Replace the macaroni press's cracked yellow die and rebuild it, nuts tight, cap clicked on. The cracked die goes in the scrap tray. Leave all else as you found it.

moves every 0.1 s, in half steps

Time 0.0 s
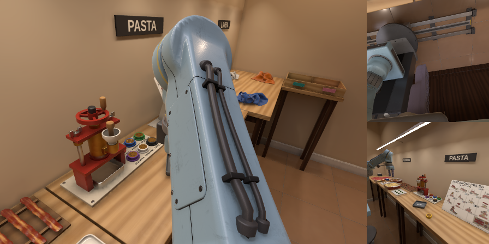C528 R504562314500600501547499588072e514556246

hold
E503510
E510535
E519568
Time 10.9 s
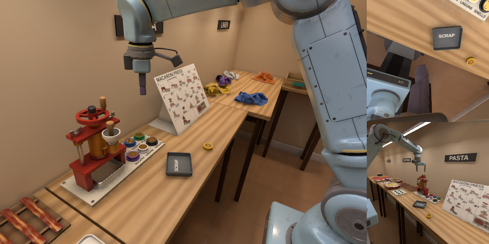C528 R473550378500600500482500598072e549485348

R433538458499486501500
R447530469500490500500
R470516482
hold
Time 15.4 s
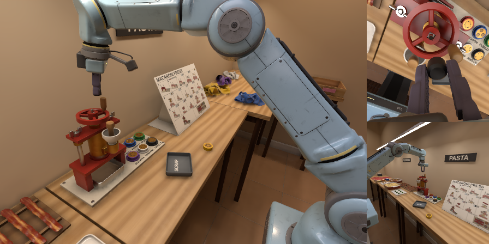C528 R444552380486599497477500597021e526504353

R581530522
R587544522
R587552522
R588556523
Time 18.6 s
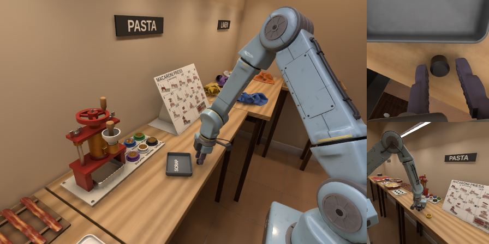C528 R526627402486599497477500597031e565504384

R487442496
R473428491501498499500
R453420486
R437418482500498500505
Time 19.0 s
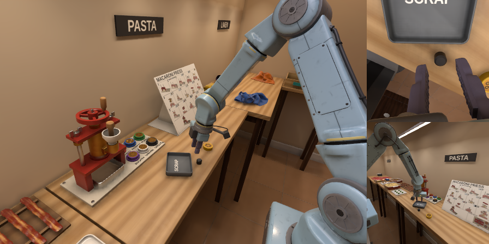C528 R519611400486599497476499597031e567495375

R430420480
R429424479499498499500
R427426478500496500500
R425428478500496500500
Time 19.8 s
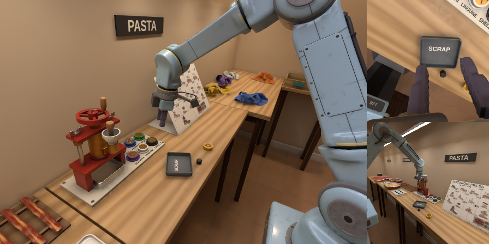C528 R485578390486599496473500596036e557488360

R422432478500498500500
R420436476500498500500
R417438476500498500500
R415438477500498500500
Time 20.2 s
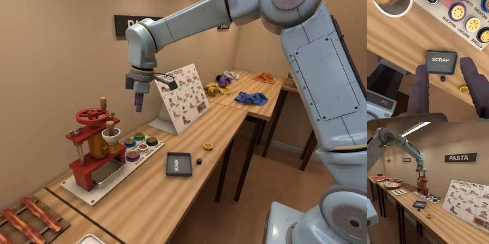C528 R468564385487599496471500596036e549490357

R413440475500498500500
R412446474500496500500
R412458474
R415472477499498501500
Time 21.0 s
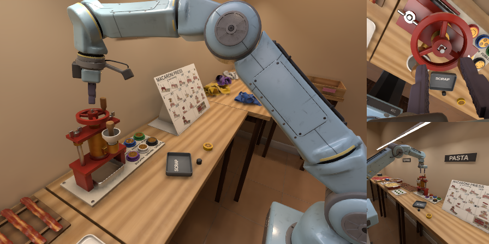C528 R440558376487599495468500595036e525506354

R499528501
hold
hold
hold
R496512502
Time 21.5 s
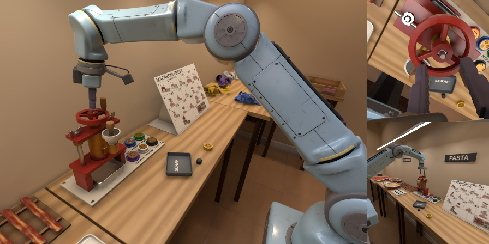C528 R440561376487599495467500595036e525507354

R490524502
R492530500
R497528500
R500522500
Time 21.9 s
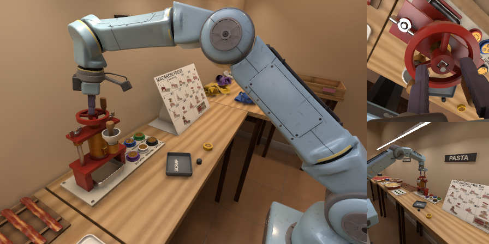C528 R438566376487599495468500595036e523509355

R499518501
R499510504
R497504509
R499500507
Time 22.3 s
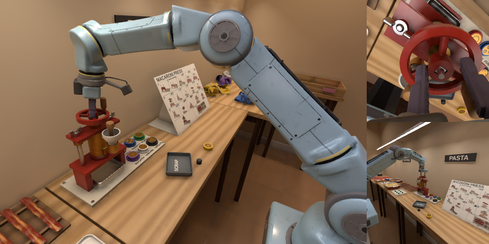C528 R438569377487599495468500595036e523510356

hold
R500498500501500501464
hold
hold
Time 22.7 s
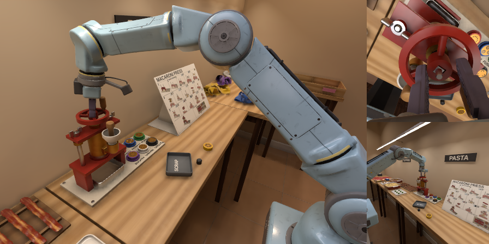C528 R438569378486599496468500595027e523510356

hold
hold
hold
hold
hold
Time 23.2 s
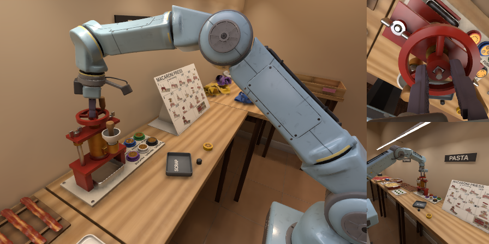C528 R438569378486599496468500595025e523510356

R500484500
R500464500
R500448500
R503446503
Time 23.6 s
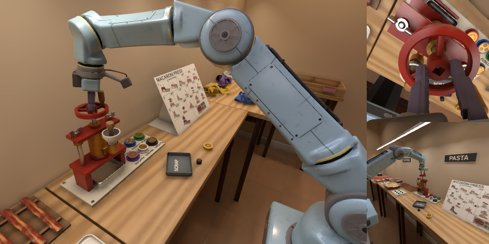C528 R438562378486599496468500595025e523509355

R512454508
R524466518
R545490534e536476523
R561516547
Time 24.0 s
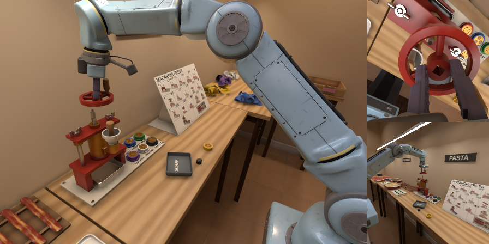C528 R443556382486599496467500595025e527505356

R571534554
R572546555
R572552555
R572554555
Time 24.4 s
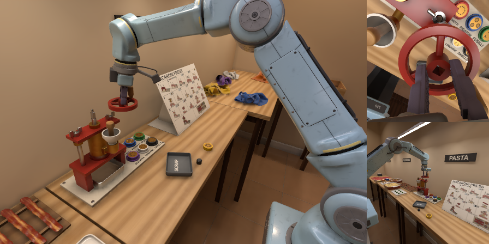C528 R459565394486599496468500595025e539500363

R569554552
R568558554
R566560552
R569562552
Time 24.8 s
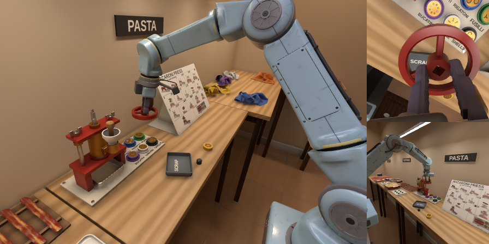C528 R474578405486599496468500595025e548499370

R566562552
R565564551
R563566549
R563568549
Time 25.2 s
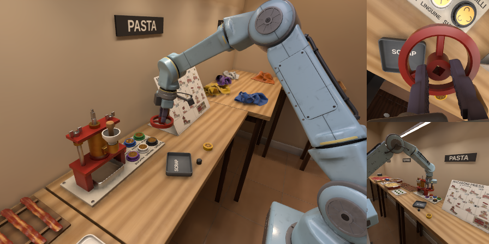C528 R488592417486599496468500595025e555503378

R561570547
R559570545e529534545
R558576544
R553578543
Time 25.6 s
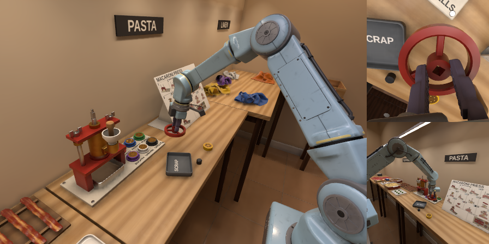C528 R502608427487599496468500595025e561510387

R539578532
R529576522500500500500
R514560511
R504540504
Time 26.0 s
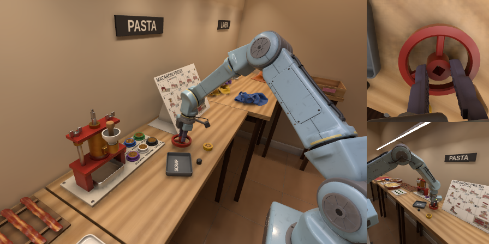C528 R508624432487599495468500595025e562519394

R500524500
R500516500
R500508500
hold
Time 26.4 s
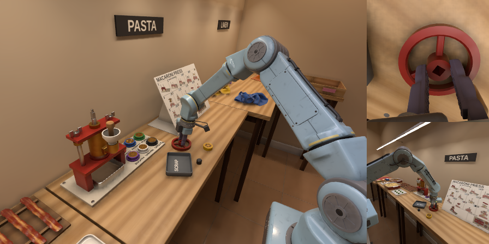C528 R508628432487599496468500595025e561522395

hold
R500502497500500500512
hold
R501502496
R501498496
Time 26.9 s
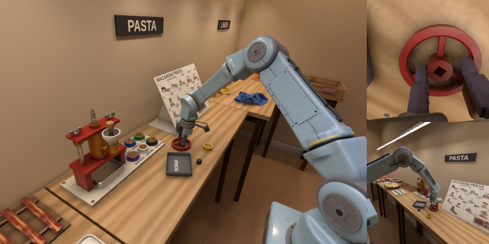C528 R508628431487599496468500595037e561521395

R501482496
R500460497
R494434494
R486416489500500500464
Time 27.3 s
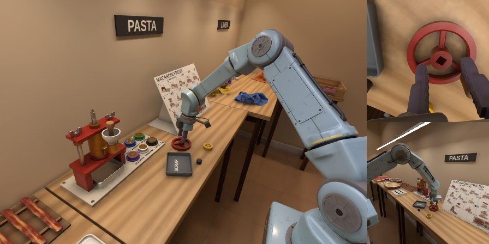C528 R508620430486599496468500595037e563516392

R473412477
R460416467
R448422459
R441426455
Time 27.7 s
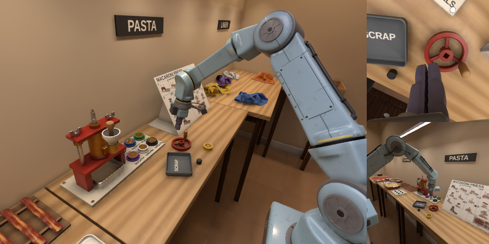C528 R500601424486599496468500595000e561506384

R439432450500504497500
R437436448500510497500
R434440448500518497500
R434444448498524496500
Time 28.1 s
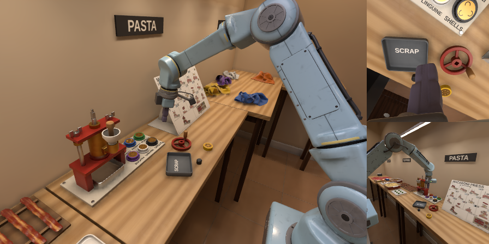C528 R486587413488599497475500597000e553500374

R432444446498526496500
R432448446500526494500
R431448445500526494500
R428452442501526496500
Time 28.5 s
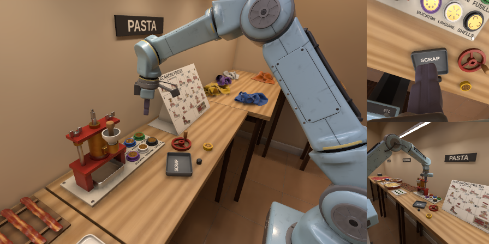C528 R471575401491600498494501600000e543498364

R428454442501528496500
R428456442498528496500
R427460444498526496500
R427464444500526494500
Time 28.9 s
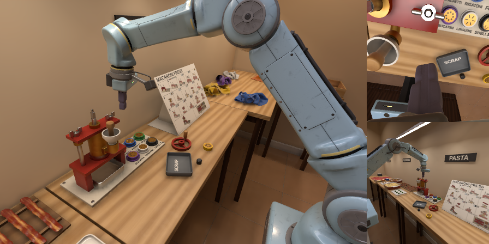C528 R455565389494600500515501599000e532501356

R424468438500526494500
R421474438500526497500
R425486442500526497500
R431500445498524496500
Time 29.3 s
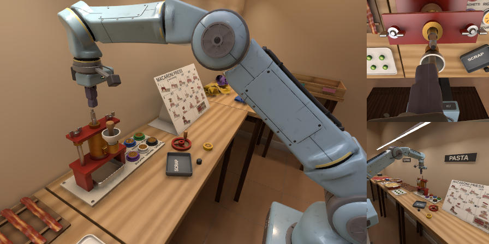C528 R438560375497600500534501594000e517511347

R445522456498520496500
R461540471500518497500
R480546486500516497500
R491546495499512499500
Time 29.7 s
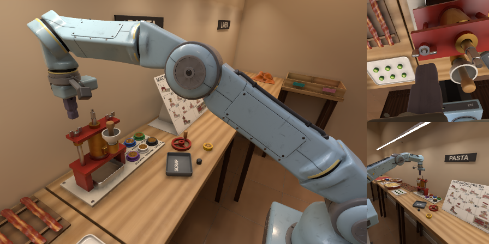C528 R430567368500600500547500588000e507522343

R499530499500506500500
hold
hold
hold
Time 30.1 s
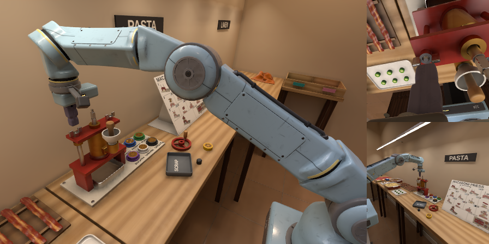C528 R429570368500600500550500587000e508522344

R517506488
R531514477e537446502
R528520477
R514526491
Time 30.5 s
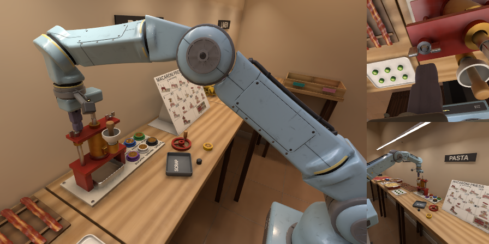C528 R434573364499600500550500587000e513514344

R504520507
R505504521
R501500528
R495500526
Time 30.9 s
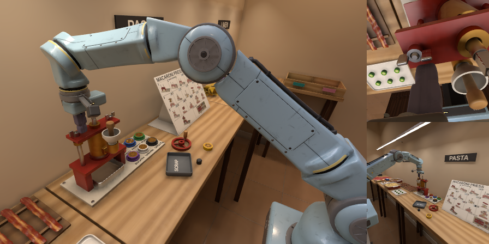C528 R435575368500600500550500587000e513515346

R486500523
R481500520
R475500518
R470502508
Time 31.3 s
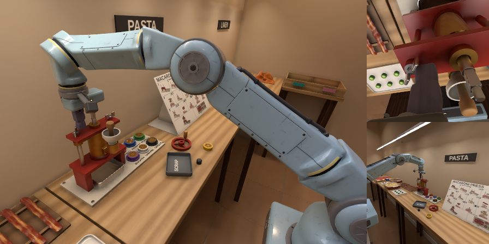C528 R431575372500600500550500587000e509522347

R466500489
R464500474
R475502460
R493500449
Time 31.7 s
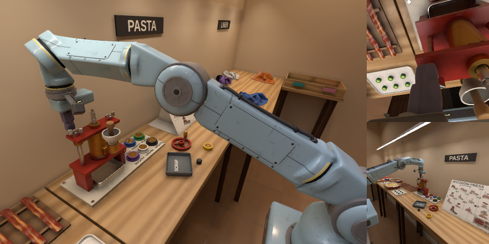C528 R425576367500600500550500587000e503531343

R520498458
R540498475
R548498496
R543498522
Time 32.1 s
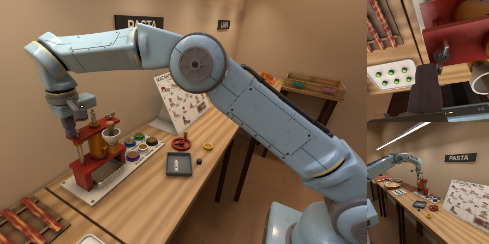C528 R431575362499600500550500587000e511517342

R525500543
R507500551
R480500541
R458500526
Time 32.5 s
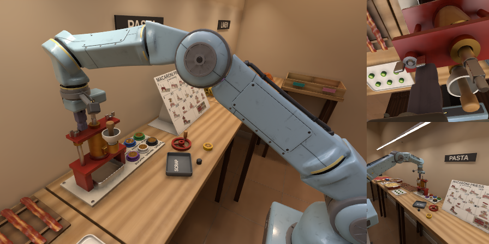C528 R433575370500600500550500587000e511519346

R452502504
R458502477
R475500457
R492500448
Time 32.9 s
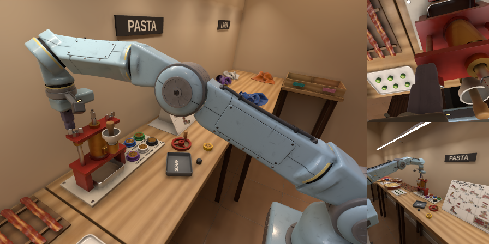C528 R425575368500600500550500587000e503531343

R519498457
R539498474
R545498496
R543498519
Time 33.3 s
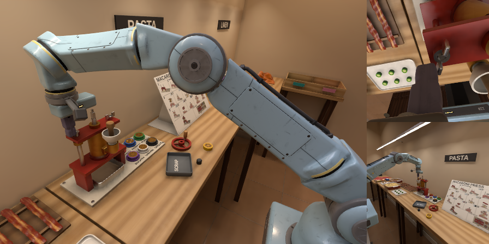C528 R431575362499600500550500587000e510517342

R528500540
R510500551
R483500544
R461500529
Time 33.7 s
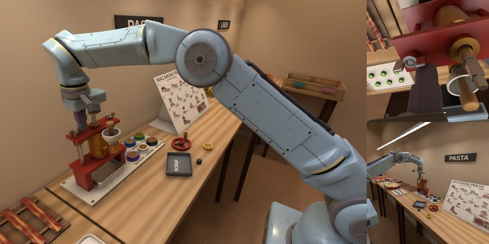C528 R433575370500600500550500587000e511518346

R453502505
R456502480
R474500458
R489500448
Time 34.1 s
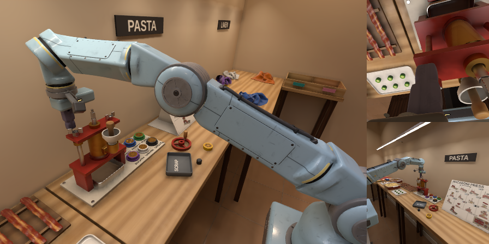C528 R425575368500600500550500587000e503531343

R515498456
R536498468
R545498490e547430512
R544498515
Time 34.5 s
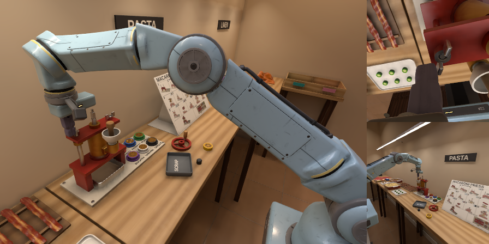C528 R431575361499600500550500587000e510517342

R529500539
R512500551
R486500547
R463500533
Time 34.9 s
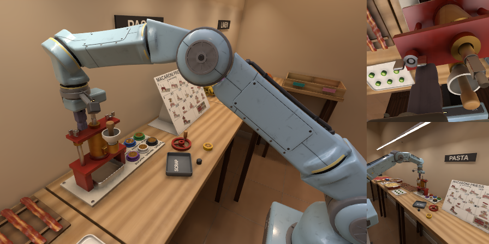C528 R433574370500600500550500587000e511518347

R454500508
R456502483
R469502460500500500500
R486500448
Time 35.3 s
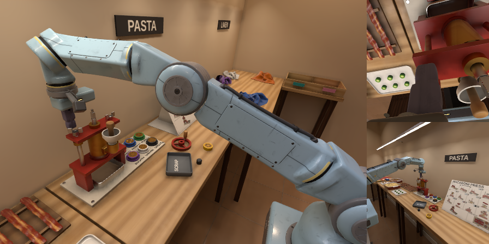C528 R425575368500600500550500587000e503531344

R512498456
R535498467
R545498488
R546498513
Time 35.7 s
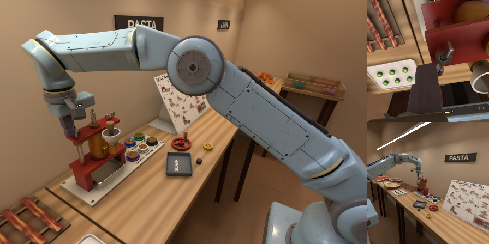C528 R430575361500600500550500587000e510518342

R532498536
R512500548
R488500547
R465500536
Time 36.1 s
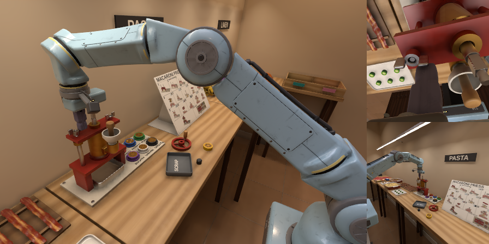C528 R433574370500600500550500587000e511517346

R455502512
R457502484
R469500463
R486500454
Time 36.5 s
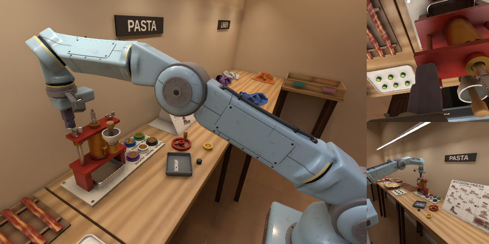C528 R425574368500600500550500587000e503531344

R498498465
hold
hold
hold
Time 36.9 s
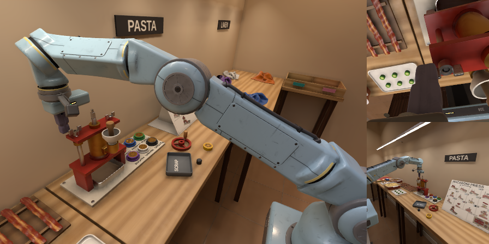C528 R425574364500600500550500587000e503529342

R496494504
R492488506
R496480507
R504468510
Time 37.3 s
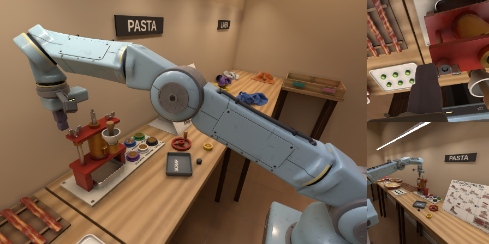C528 R424572365500600500550500587000e501533341

R519460526
R532456547
R545450563
R548452568
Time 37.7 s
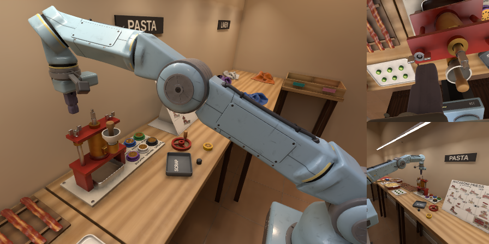C528 R430562374500600500550500587000e505528346

R550460572
R551472574
R548494565
R537518551
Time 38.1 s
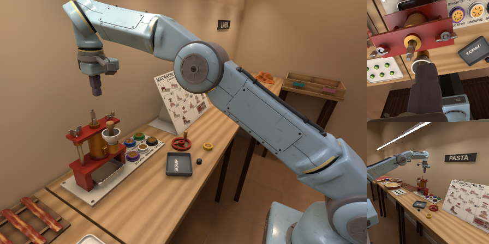C528 R441556389500600500550500587000e513521353

R525542535
R515560522
R507560510e515492517
R502548504
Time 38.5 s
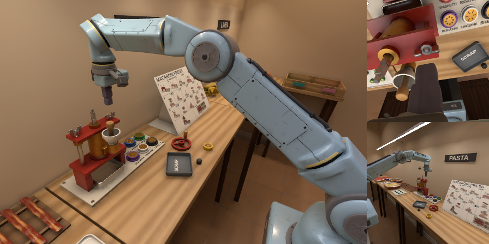C528 R445567395500600500550500587000e518517358

R500524500
hold
R500500500
hold
